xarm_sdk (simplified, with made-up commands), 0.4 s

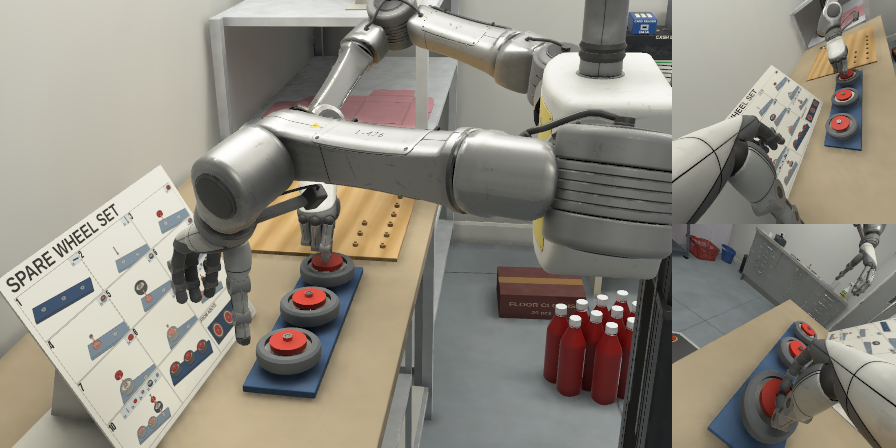R 490 -39 66, 0 0 -100, -8 100 0, 1, tips 18 39 122, 20 63 124, 7 49 68, -11 46 60. L 501 444 231, 0 0 -100, -71 70 0, 104, tips 9 10 133, 25 -112 135, 6 -113 135, -11 -113 131. Base. Camera 186 1227 708, 20 -89 -41, -98 -20 -4
right.set_servo_cartesian([490.2, -39.4, 66.0, 180.0, 0.2, -175.5])
right.set_gripper_position(5)
right.move_thumb(17.8, 39.0, 122.3)
right.move_index(19.9, 62.7, 123.8)
right.move_middle(7.2, 48.9, 68.1)
right.move_ring(-10.8, 46.1, 60.4)
left.set_servo_cartesian([500.8, 443.5, 231.0, -179.7, 0.0, -134.7])
left.set_gripper_position(850)
left.move_thumb(8.8, 10.0, 133.1)
left.move_index(24.9, -112.5, 134.8)
left.move_middle(6.5, -112.6, 135.3)
left.move_ring(-11.3, -113.2, 131.3)
base.move(0.0, 0.0, 0.0)

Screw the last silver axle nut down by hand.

right.set_servo_cartesian([490.6, -39.8, 64.8, 180.0, 0.2, -130.4])
right.set_gripper_position(42)
right.move_thumb(16.7, 35.8, 122.3)
right.move_index(18.8, 66.5, 123.8)
right.move_middle(7.2, 49.0, 68.1)
right.move_ring(-10.7, 45.3, 61.1)
left.set_servo_cartesian([501.1, 443.1, 231.0, -179.7, -0.1, -134.7])
base.move(0.0, -0.2, 0.0)
